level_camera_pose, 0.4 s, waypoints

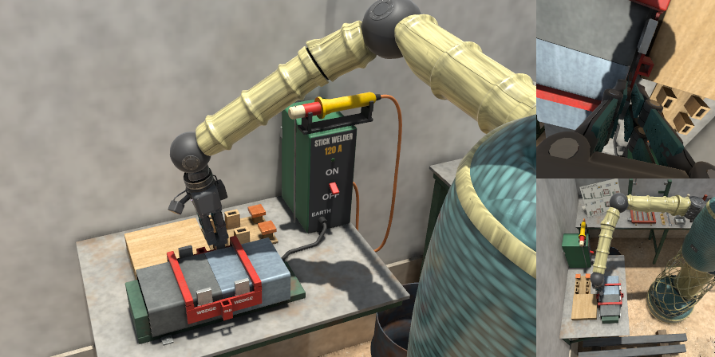R -133 905 1154, 17 98 6, -36 1 93, 9. Base. Camera 1049, -1 55 84, 100 1 0
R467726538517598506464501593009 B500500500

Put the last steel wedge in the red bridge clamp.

R467728538517598506464501593000
